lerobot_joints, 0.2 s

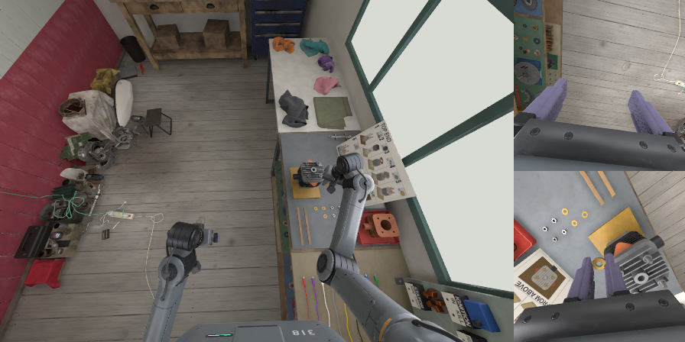R joints 14 -3 25 90 -39 -104 39, 478 -339 252, -1 0 -100, 42 91 0, 20. L joints -29 7 -11 135 1 -105 12, 250 200 288, 0 0 -100, 0 100 0, 94. Torso joints 778. Base. Head -2 66. Camera 219 -2 1008, 40 -1 -92, -3 -100 0
{"right_j1.pos": 13.8, "right_j2.pos": -3.5, "right_j3.pos": 25.2, "right_j4.pos": 89.9, "right_j5.pos": -38.9, "right_j6.pos": -104.5, "right_j7.pos": 39.1, "right_grip.pos": 22, "left_j1.pos": -29.0, "left_j2.pos": 6.9, "left_j3.pos": -11.4, "left_j4.pos": 135.2, "left_j5.pos": 1.5, "left_j6.pos": -105.4, "left_j7.pos": 11.9, "left_grip.pos": 100, "t1.pos": 778.1, "forward.pos": 0.0, "left.pos": 0.0, "turn_left.pos": 0.0, "pan.pos": -1.5, "tilt.pos": 66.3}

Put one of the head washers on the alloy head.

{"right_j1.pos": 22.0, "right_j2.pos": 1.3, "right_j3.pos": 19.3, "right_j4.pos": 77.5, "right_j5.pos": -34.7, "right_j6.pos": -100.4, "right_j7.pos": 42.8, "right_grip.pos": 18, "left_j1.pos": -29.0, "left_j2.pos": 6.9, "left_j3.pos": -11.4, "left_j4.pos": 135.2, "left_j5.pos": 1.5, "left_j6.pos": -105.4, "left_j7.pos": 11.8, "left_grip.pos": 100, "t1.pos": 778.1, "forward.pos": 0.2, "left.pos": 0.1, "turn_left.pos": 0.0, "pan.pos": -1.5, "tilt.pos": 66.3}
